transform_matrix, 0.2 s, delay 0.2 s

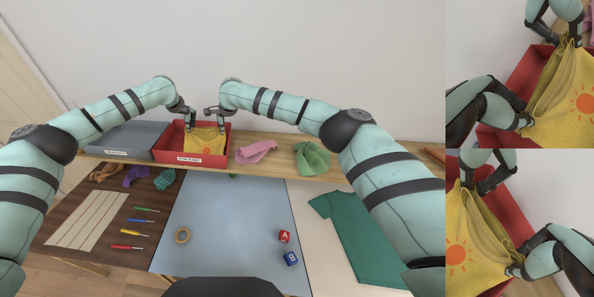R 594 6 451, -7 1 -100, 98 20 -7, 1, tips 12 27 106, 18 41 105, 3 40 106. L 609 133 453, -7 1 -100, -91 41 7, 1, tips 13 -28 106, 18 -42 105, 2 -41 105. Base. Head 0 40. Camera 84 1 793, 76 0 -65, 0 -100 0
right matrix: -0.200 0.977 -0.073 0.594 0.980 0.201 0.005 0.006 0.020 -0.070 -0.997 0.451; gripper: 0.001; thumb: 0.012 0.027 0.106; index: 0.018 0.041 0.105; middle: 0.003 0.040 0.106
left matrix: -0.410 -0.909 -0.070 0.609 -0.912 0.410 0.008 0.133 0.022 0.067 -0.997 0.453; gripper: 0.001; thumb: 0.013 -0.028 0.106; index: 0.018 -0.042 0.105; middle: 0.002 -0.041 0.105
base: 0.000 0.000 0.000
head: 0.000 0.700

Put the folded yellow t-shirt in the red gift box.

right matrix: -0.200 0.976 -0.090 0.617 0.980 0.201 0.008 0.004 0.026 -0.087 -0.996 0.426; gripper: 0.000; thumb: 0.017 0.061 0.089; index: 0.015 0.022 0.095; middle: 0.005 0.029 0.100
left matrix: -0.409 -0.908 -0.091 0.633 -0.912 0.410 0.011 0.129 0.027 0.087 -0.996 0.427; gripper: 0.000; thumb: 0.016 -0.063 0.089; index: 0.015 -0.022 0.095; middle: 0.005 -0.031 0.100
head: 0.002 0.699
